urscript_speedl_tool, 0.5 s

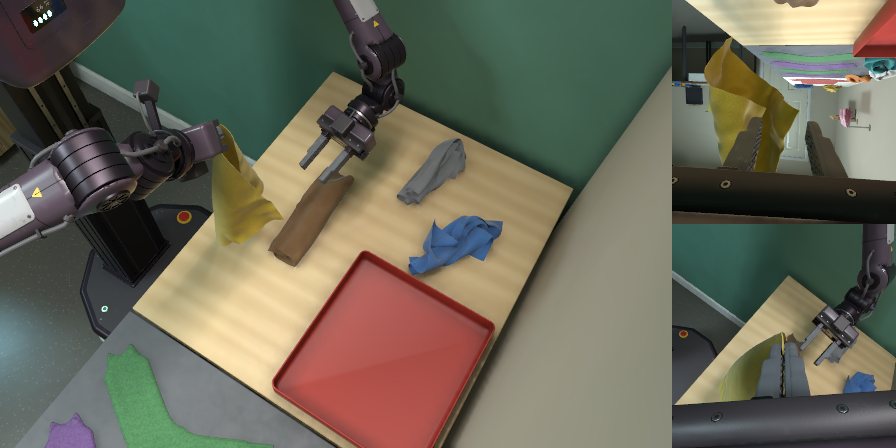R -175 749 568, 26 64 72, 91 -42 4, 2. L -20 961 650, -63 31 -71, 73 -4 -68, 42. Base. Camera 1957, 2 88 48, 100 -2 0

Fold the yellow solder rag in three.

speedl(in_tool([-0.001, 0.000, 0.000, 0.00, 0.00, 0.00]), a=5) # right
rq_move(250) # right
speedl(in_tool([-0.034, 0.031, 0.067, 0.36, 0.00, 0.34]), a=5) # left
rq_move(165) # left
set_base([0.000, 0.000, 0.000])
